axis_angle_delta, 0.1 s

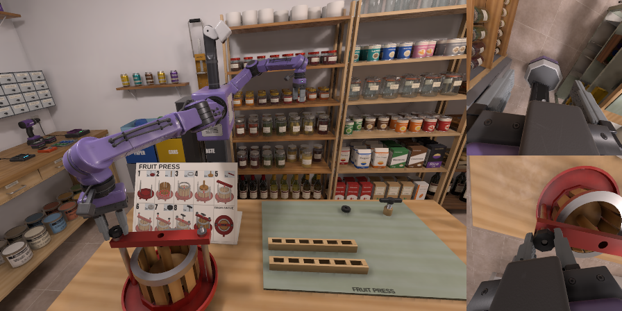R -97 -815 240, 0 0 -100, 88 47 0, 33. L 541 216 371, 1 0 -100, 22 -98 0, 94. Base. Camera 274 -1226 625, -11 91 -40, 99 9 -7

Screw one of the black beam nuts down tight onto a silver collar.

right position: -0.1 0.1 0.0; rotation: 0.00 0.03 -1.00 1.2; gripper: 2.3
left position: 0.0 0.0 0.0
base: 0.0 0.0 0.0
